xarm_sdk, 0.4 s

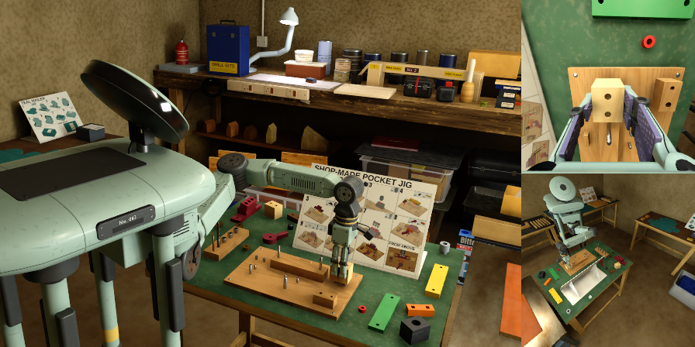R 656 -233 915, 0 0 -100, -97 -25 0, 43. Base. Camera -436 -889 1691, 69 62 -36, 68 -74 2
arm.set_servo_cartesian([656.0, -232.9, 915.0, -179.9, 0.0, -75.6])
arm.set_gripper_position(304)
base.move(0.0, 0.0, 0.0)

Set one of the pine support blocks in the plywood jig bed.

arm.set_servo_cartesian([654.7, -233.7, 912.2, -180.1, 0.2, -75.3])
arm.set_gripper_position(239)
base.move(-0.1, 0.1, 0.0)
